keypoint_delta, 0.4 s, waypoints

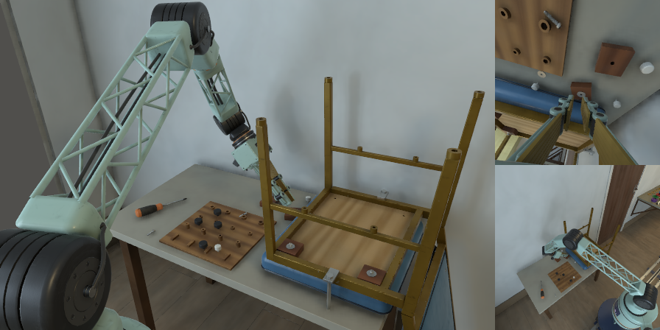R 94 731 1203, 55 77 -34, 44 9 90, 20. Base. Camera 803, -2 44 90, 100 6 0

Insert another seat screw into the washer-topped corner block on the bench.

R470484490461534530428543537 B500500500
